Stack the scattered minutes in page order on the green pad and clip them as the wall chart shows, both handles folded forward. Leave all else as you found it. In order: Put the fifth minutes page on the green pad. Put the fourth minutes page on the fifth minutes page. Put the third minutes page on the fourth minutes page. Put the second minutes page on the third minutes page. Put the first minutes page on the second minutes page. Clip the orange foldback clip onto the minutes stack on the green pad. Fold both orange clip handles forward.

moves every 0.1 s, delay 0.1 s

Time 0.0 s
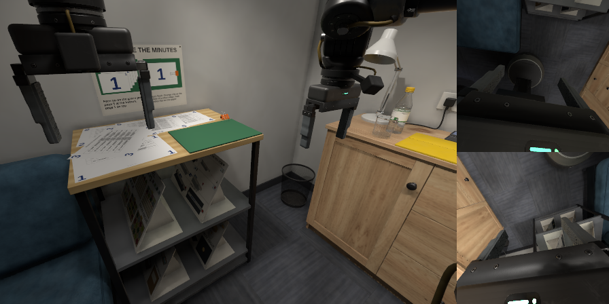C526 R556550361500600500411500455110e589483306 L456527319500600500589500545110e446474243 E473527

hold
R500498500 L500498500
R500494500e500494500 L500494500e500494500
R500487500e500487500 L500488500e500487500
R500480499e501480500 L500481499e499480500
R500475499e499477499 L500476499e500478500
R500472500e497475498 L500472500e502477500
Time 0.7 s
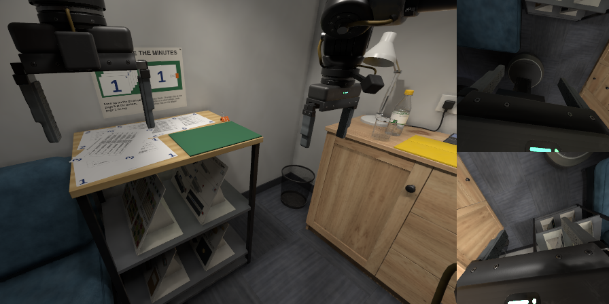C526 R556549361500600500411500455110e589482305 L456527319500600500589500545110e447474243 E473527

R500473500e497475499 L499473500e502478500
R500476500e499476500 L500475500e501477500
R500477500e500477500 L500476500e500476500
R500477500e500477500 L500477500e500477500
R500476500e500477500 L500477500e500477500
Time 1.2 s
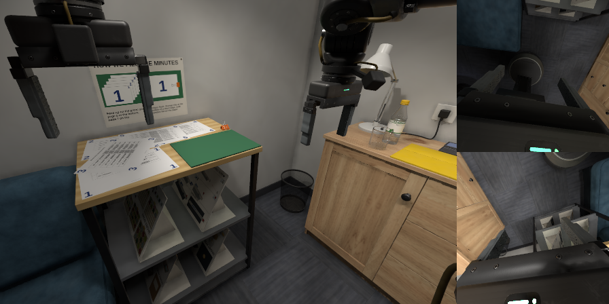C526 R556548361500600500411500455110e588482305 L456525319500600500589500545110e447474243 E473527

R499476500e500477500 L500476500e500477500
R499478500e501477501 L500478500e500477500
R500478500e500477500 L500477499e500477500
R500477499e501477500 L500478500e500477500
R500476499e500477500 L500476500e500477500
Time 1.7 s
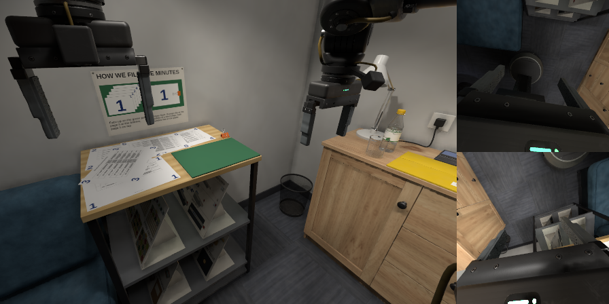C526 R556548361500600500411500455110e588482305 L456526319500600500589500545110e447474243 E473527

R500477499e501478500 L499478500e500477500
R500478500e500478500 L500478499e500477500
R500479500e500478500 L500478500e499477500
R500481500e502479501 L500480500e499477500
R500486500e504482502 L499486500e497479500
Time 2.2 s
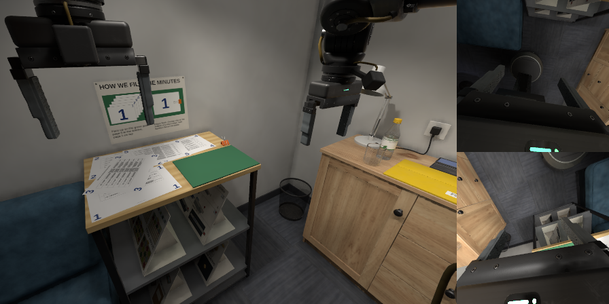C526 R556548361500600500411500455110e588482305 L456525319500600500589500545110e447474243 E473527

R500492500e503490502 L500493499e498487500
hold
hold
hold
hold
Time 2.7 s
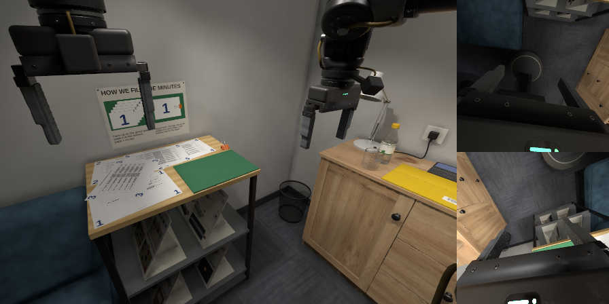C526 R556550361500600500411500455110e589483306 L456527319500600500589500545110e446474243 E473527

hold
R500499500 L500499500
R503499500500499501500
R509498501501498502500
R515498501501497504500
R521498501502496506500
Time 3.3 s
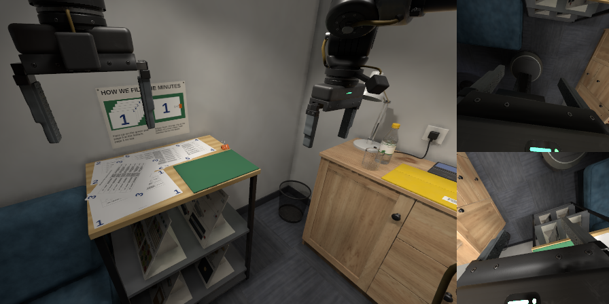C526 R559549361498600501412499453110e590483305 L456527319500600500589500545110e447474243 E473527

R526499501503495507500e527506486
R530500500503493508500e531508483
R534502499504491510500e534511482
R535505499505489511500e539518482
R537510499506488513500e542523481
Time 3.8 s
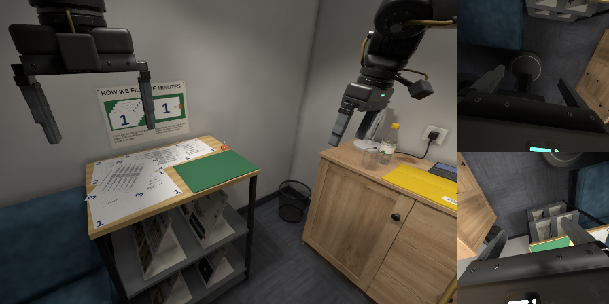C526 R572550361484599504419489443110e604487299 L456527319500600500589500545110e447474243 E473527

R537515499507486514500e543528482
R534520499508484515500e544534483
R529525499510482515500e543540486
R523531499511480516500e541545488
R515536501513478516500
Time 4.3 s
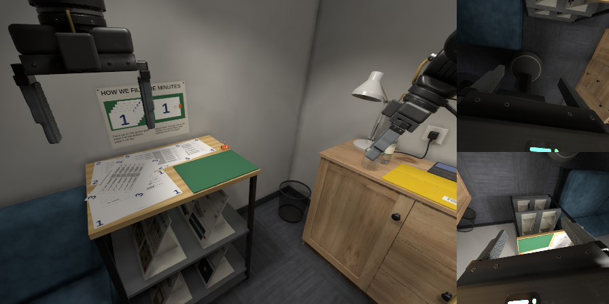C526 R588559361457590510441481421110e625502290 L456527319500600500589500545110e446474243 E473527

R506539503515477517500
R496541505517475517500
R485542507520474517500 L499500500
R473540509522472517500e515560516
R462536510523472516500e508559523
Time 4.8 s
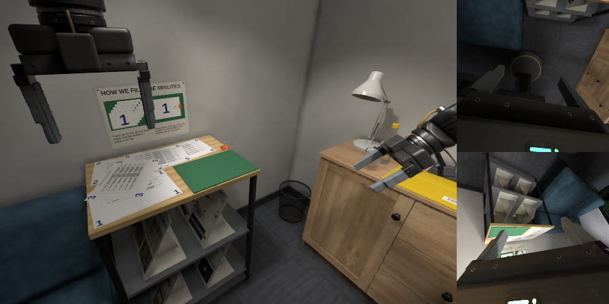C526 R588578363429570508483495402110e641528290 L456527319500600500589500545110e446474243 E473527

R454531510524471516500e500553529
R447526510526472515500e493548531
R441520509527472515500e488542535
R437514507528472514500
R436509505528473513500e479527539
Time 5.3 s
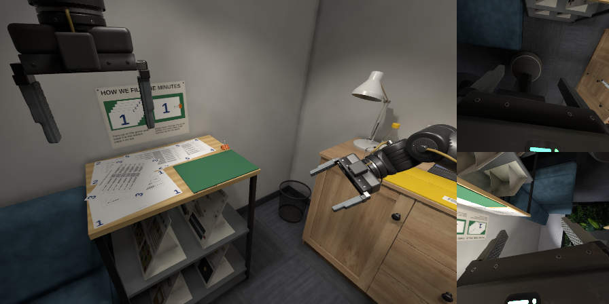C526 R563592368413548494527538412110e640554304 L455527319500600500589500545110e446474243 E473527

R436504503529474513500e476519538
R438498501528475512500e473509538
R441495497528476511500e472503535
R446493495526478509500e471499532
R451492494524480508500e472496530
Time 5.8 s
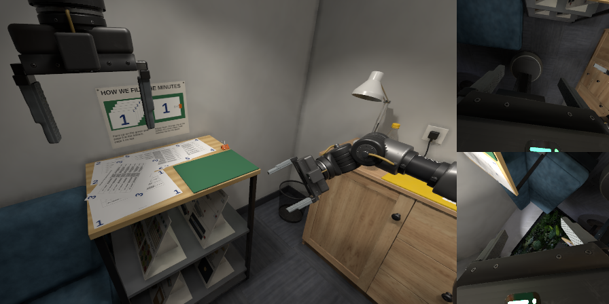C526 R533592368411537475545578457110e628562323 L456527319500600500589500545110e447474243 E473527

R456491493523482507500e474492525
R463492494521484507500e477491521
R468492493519485506500e478489518
R473493494516487505500e480487515
R478494494513490504500e485489511
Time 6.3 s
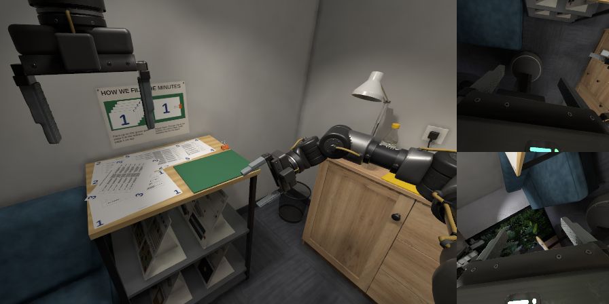C526 R514589365416538462541591501110e615559335 L456527319500600500589500545110e446474243 E473527

R484495495510492503500e488491508
R490496497507495502500
R494497499504497501500
hold
hold
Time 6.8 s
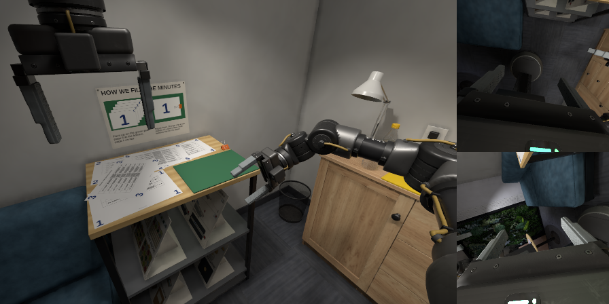C526 R507587363418540459536591518110e609555339 L456527319500600500589500545110e446474243 E473527

R500500499500500500500
hold
hold
B500500497
B500500487
B500500472
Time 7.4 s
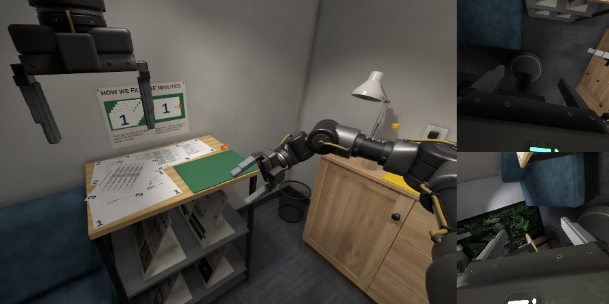C526 R507587363418541459536591518110e609555339 L456527319500600500589500545110e447474243 E473527

R502500500 L502500500 B500500457
B500500444
R503500500 B500500434
L501499500 B500500428
B500500426
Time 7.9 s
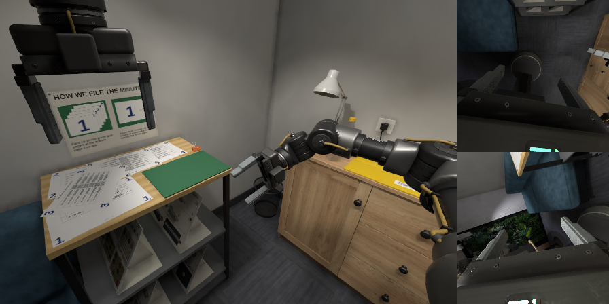C526 R508587363418541459536591518110e610555339 L456527319500600500589500545110e447474243 E473527

B500500427
B500500430
B500500439
B500500450
B500500464
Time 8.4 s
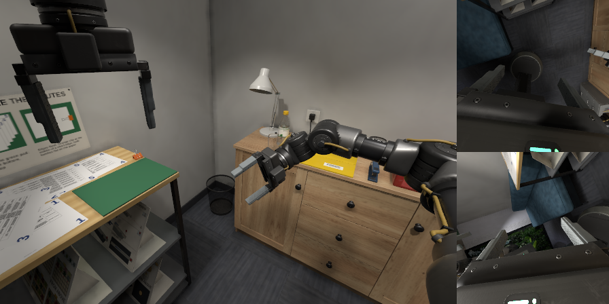C526 R508587363418540459536591518110e609555339 L456527319500600500589500545110e446474243 E473527

B500500479
R497499500 B502500492
R497500500 L497500499 B506500500
B508500501
L498501501 B506500501
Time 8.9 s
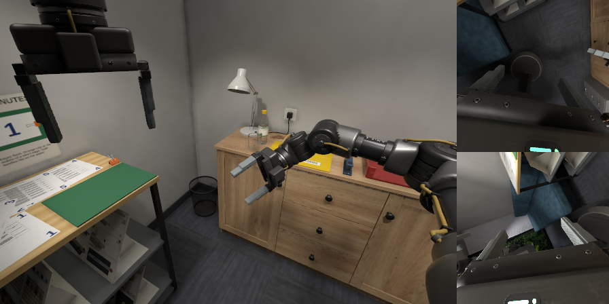C526 R507587363418540459536591518110e609555339 L456527319500600500589500545110e446474244 E473527

hold
B502500501
hold
B503500500
B504500500
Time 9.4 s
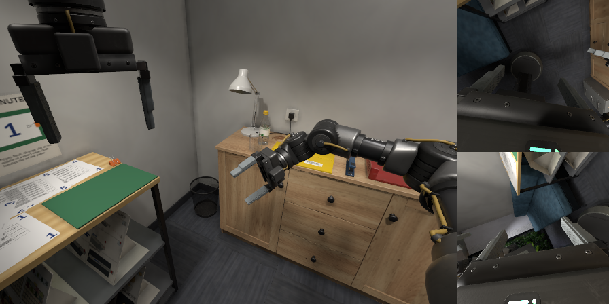C526 R507587363418540459536591518110e609555339 L456527319500600500589500545110e446474244 E473527

B506500500
B506500500
B507500500
B507500500
B508500500
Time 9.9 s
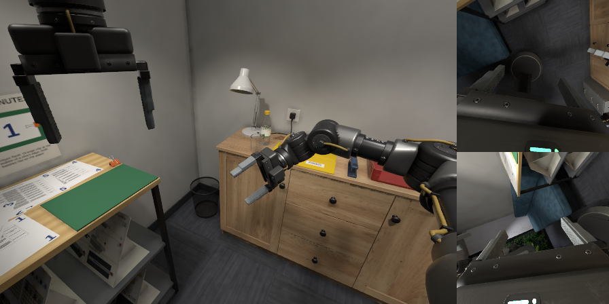C526 R507587363418540459536591518110e609555339 L456527319500600500589500545110e446474243 E473527

B509500500
B510500500
B510500500
B510500500
B510500500
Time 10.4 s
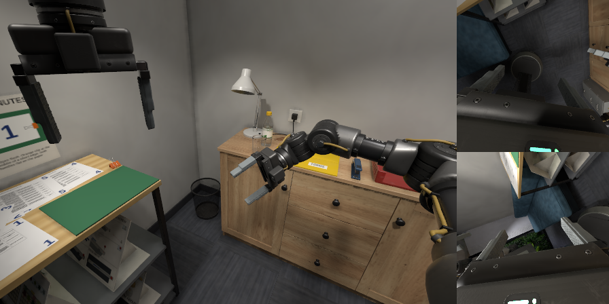C526 R507587363418540459536591518110e609555339 L456527319500600500589500545110e446474243 E473527

B511500500
B512500500
B511500500
B511500500
R500499499 B511500500
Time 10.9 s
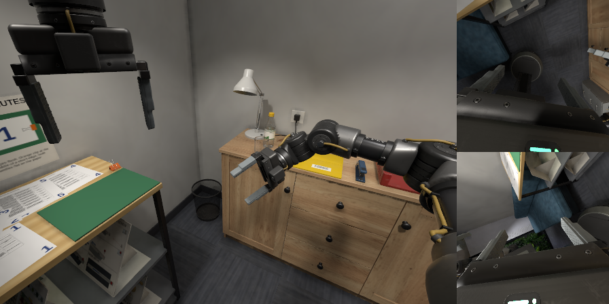C526 R507587363418540459536591518110e609555339 L456527319500600500589500545110e447474243 E473527

B511500500
B511500500
B511500500
B510500500
B509500500
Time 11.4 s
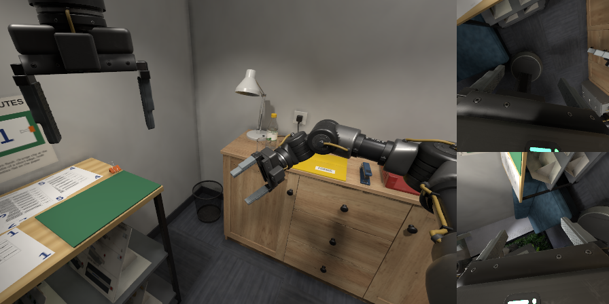C526 R507587363418541459536591518110e609555339 L456527319500600500589500545110e446474243 E473527

B509500500
B508500500
B507500500
B507500500
B506500500
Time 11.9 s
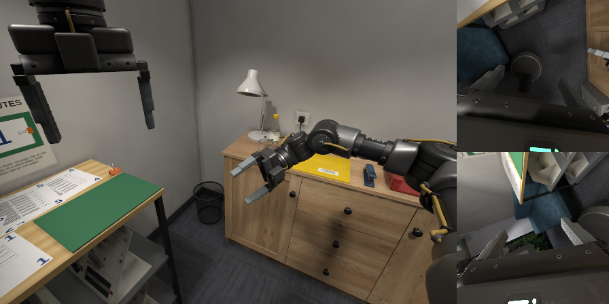C526 R507587363418540459536591518110e609555339 L456527319500600500589500545110e447474243 E473527

B505500500
B504500500
B504500500
hold
hold
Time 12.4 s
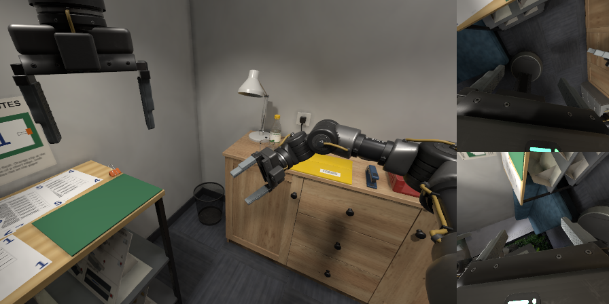C526 R507587363418540459536591518110e609555339 L456527319500600500589500545110e446474243 E473527

hold
hold
hold
hold
hold
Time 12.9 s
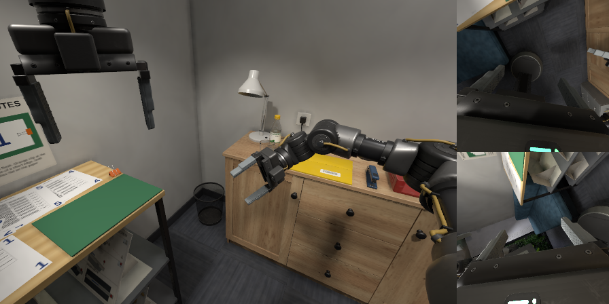C526 R507587363418540459536591518110e609555339 L456527319500600500589500545110e446474243 E473527

hold
hold
hold
hold
hold
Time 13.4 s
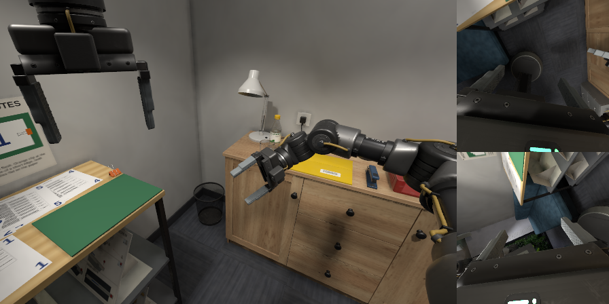C526 R507587363418540459536591518110e609555339 L456527319500600500589500545110e446474243 E473527

hold
hold
hold
hold
hold
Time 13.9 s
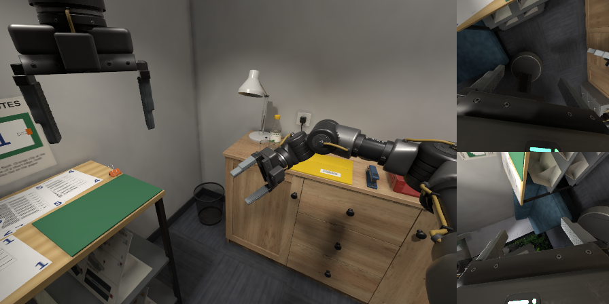C526 R507587363418540459536591518110e609555339 L456527319500600500589500545110e446474243 E473527

hold
hold
E506504
E527520
E558542
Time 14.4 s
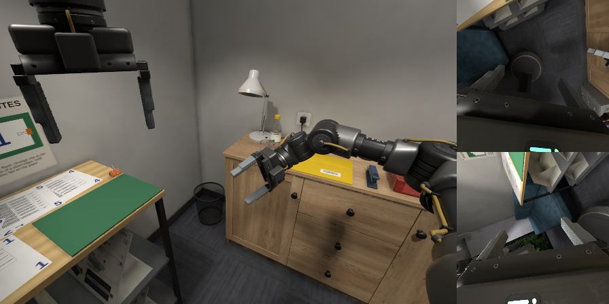C527 R508587363418540459536591518110e610555339 L456527319500600500589500545110e447474243 E474527

E587564
E598572
E588564
E558542
hold
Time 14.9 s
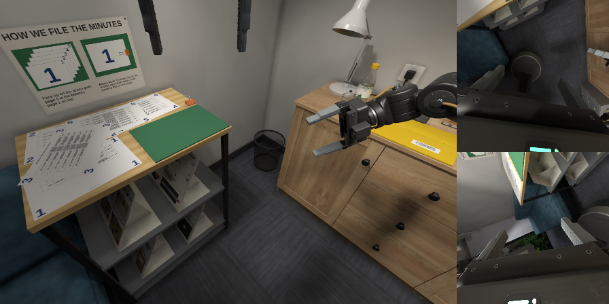C543 R559581352409540493540591503110e644548291 L494521331500600500600500507110e457468265 E496544

hold
hold
hold
hold
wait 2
B500500498
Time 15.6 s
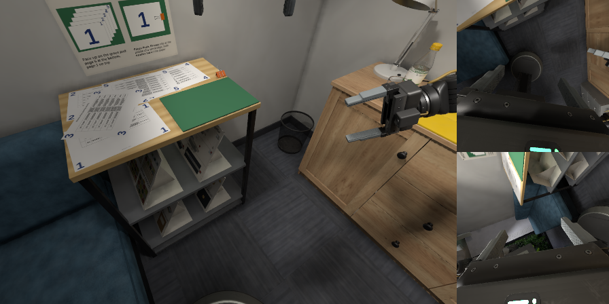C547 R572579346409540503540591498110e650547276 L505519332500600500600500497110e461466270 E502548

B500500496
B500500493
B500500490
B500500487
B500500485
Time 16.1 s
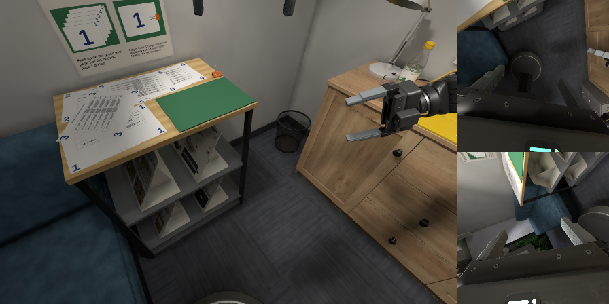C547 R572579346409541503540591498110e649547277 L505519332500600500600500497110e461466270 E502548

B500500483
B500500483
B500500483
B500500483
B500500483
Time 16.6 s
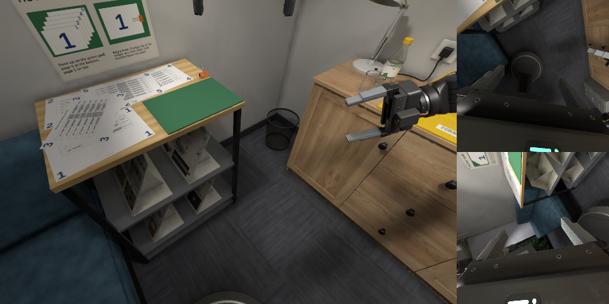C547 R572579346409540503540591498110e649547277 L505519332500600500600500497110e460466270 E502548

B500500486
B500500488
B500500490
B500500492
B500500496
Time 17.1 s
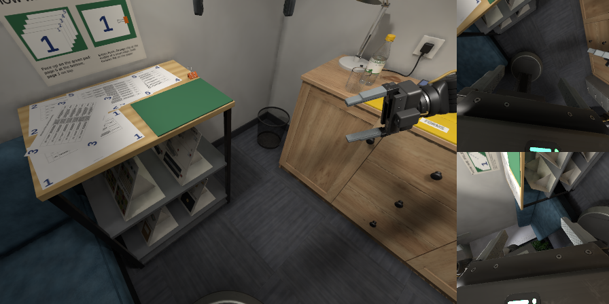C547 R572579346409540503540591498110e649547277 L505519332500600500600500497110e461466270 E502548

hold
hold
hold
hold
hold
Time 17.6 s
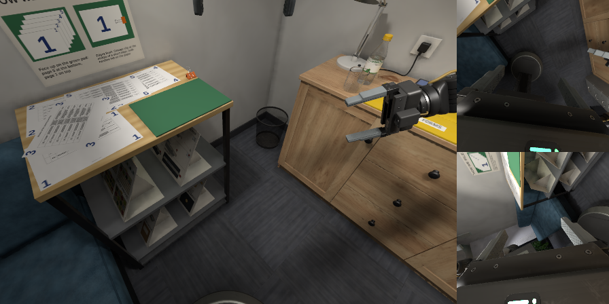C547 R572579346409541503540591498110e650547276 L505519332500600500600500497110e461466270 E502548

hold
hold
hold
hold
hold
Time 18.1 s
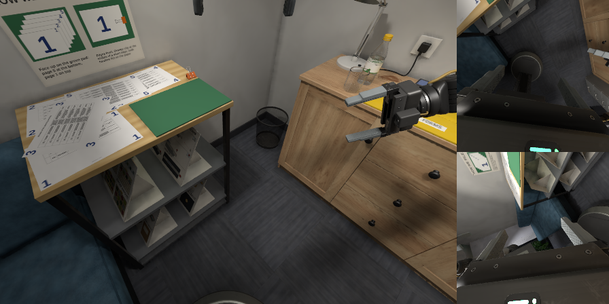C547 R572579346409540503540591498110e650547276 L505519332500600500600500497110e461466270 E502548

hold
hold
hold
hold
hold
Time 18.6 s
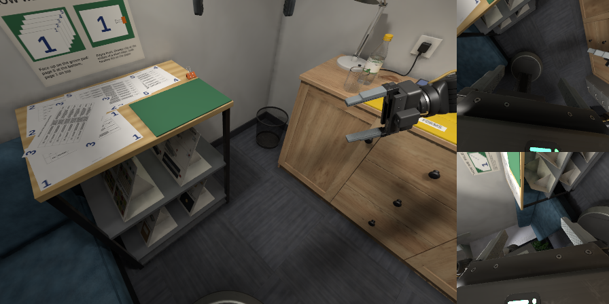C547 R572579346409540503540591498110e650547276 L505519332500600500600500497110e461466270 E502548

hold
hold
hold
E489500
E466499
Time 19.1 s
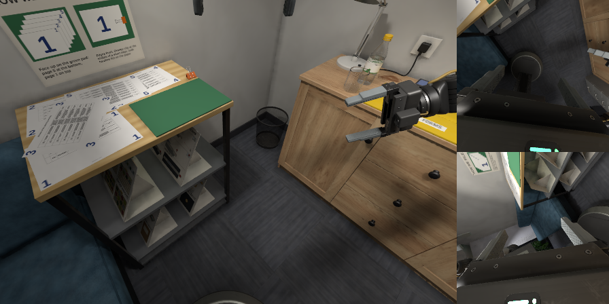C547 R571579346409540503540591498110e649547276 L505519332500600500600500497110e461466270 E502548

E434498
E402496
E374495
E354494
E343494
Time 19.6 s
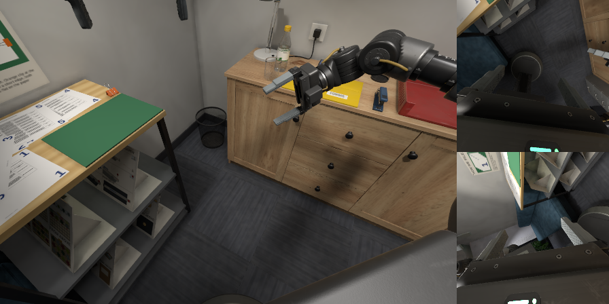C546 R517579365416540465537591515110e617547334 L462520325500600500592500538110e448467250 E478547

E344494
E355494
E377495
E405496
E440498
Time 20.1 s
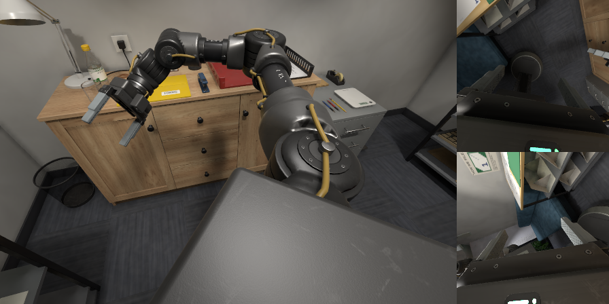C545 R419580339463540416516591537110e513548386 L407520272500600500540500592110e448467208 E434545

hold
hold
hold
hold
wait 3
E511500
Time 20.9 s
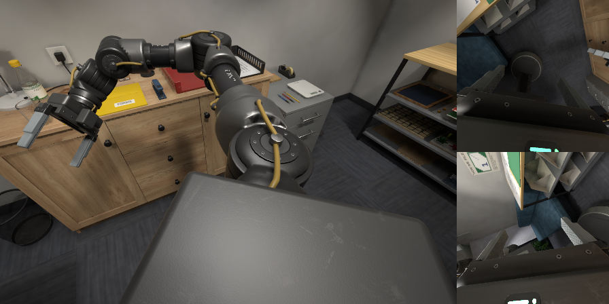C544 R403580326477540412511591539110e489548386 L402520257500600500526500597110e452467201 E425545

E534501
E566503
E598504
E626505
E646506
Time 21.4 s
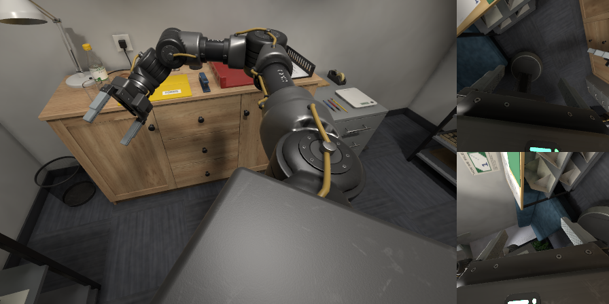C545 R433580349453540421521591535110e532548383 L413520283500600500551500586110e446467215 E441546

E657506
E656506
E645505
E624505
E595504
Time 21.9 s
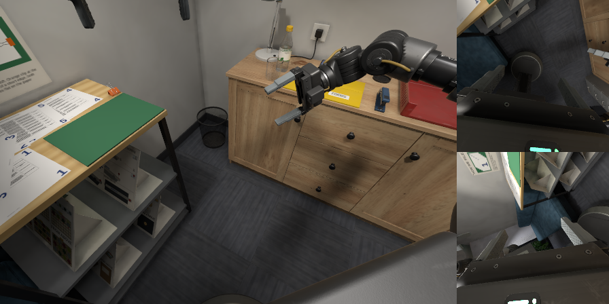C547 R538579361411540478539591509110e632547315 L477520330500600500597500524110e451467258 E486547

E560503
hold
hold
hold
hold
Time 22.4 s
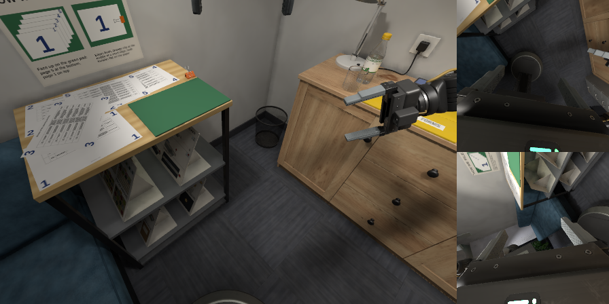C547 R571579346409540503540591499110e649547277 L505519332500600500600500497110e461466270 E502548

hold
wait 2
B494500500
B481500500
B465500500
B453500500
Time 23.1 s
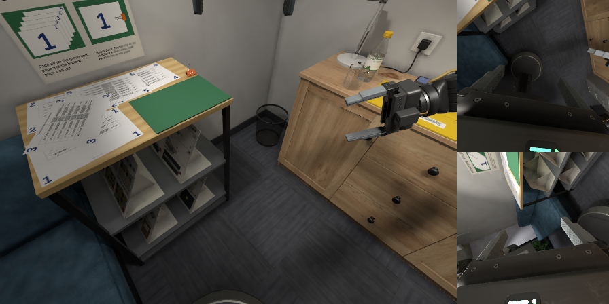C548 R571580346409540503540591498110e649547276 L505520332500600499600500497110e461466270 E502548

B444500500
B442500500
B444500500
B453500500
B466500500
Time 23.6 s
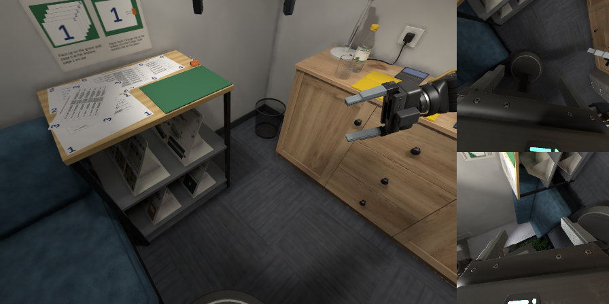C547 R571579347409541503540591499110e650547280 L505519332500600500600500497110e461466273 E502548

B481500500
B494500497
B500500488
B501500476
B500500463
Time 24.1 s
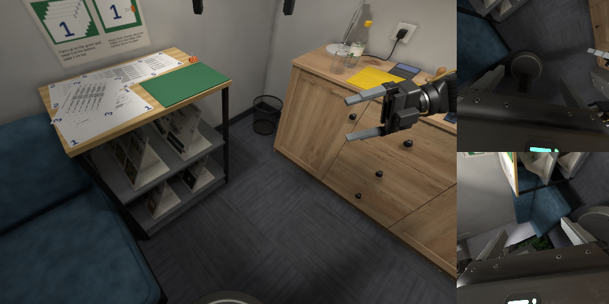C548 R571579346409541503541591498110e649547277 L505520332500600500600500497110e461466269 E502548

R502498496 L502498496 B500500453
R502499497 L502499497 B500500442
B500500435
B500500428
B500500423
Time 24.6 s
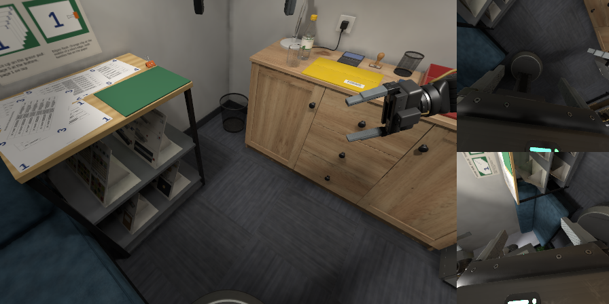C547 R572579346409541503541591498110e648547280 L505519332500600500600500497110e460466269 E502548

R501499499 B500500419
L501499499 B500500419
B500500420
B500500422
B500500427
